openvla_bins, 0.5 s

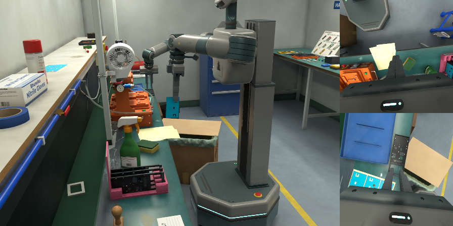R -153 -197 2272, -2 80 60, 99 -8 14, 20. L 26 -72 1440, -3 94 35, 15 35 -93, 0. Base. Camera 632, -3 -94 -33

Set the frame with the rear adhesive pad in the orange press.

128 131 129 128 130 128 40 128 128 128 128 128 128 0 128 128 128
